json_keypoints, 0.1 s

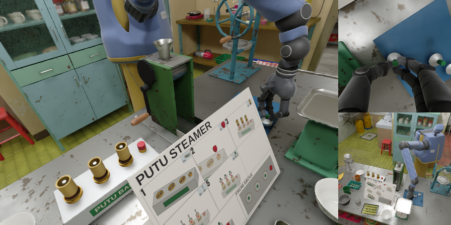R 705 -669 62, -5 4 -100, -42 91 5, 3, tips 0 -15 176, 15 14 178, -15 6 176. Base. Camera 470 -1295 529, -23 77 -59, 97 20 -11
{"arm": {"points": [710.2, -673.7, 181.6, 709.4, -679.4, 61.2, 699.9, -658.9, 62.5], "thumb": [0.0, -14.7, 175.8], "index": [15.2, 14.5, 177.9], "middle": [-15.2, 6.5, 176.2]}, "base": [0.0, 0.0, 0.000]}

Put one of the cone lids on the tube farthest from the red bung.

{"arm": {"points": [709.1, -673.2, 217.1, 707.8, -677.8, 96.8, 699.4, -659.6, 97.8], "thumb": [0.0, -8.7, 173.6], "index": [15.2, 7.1, 175.7], "middle": [-15.2, 5.8, 175.9]}}
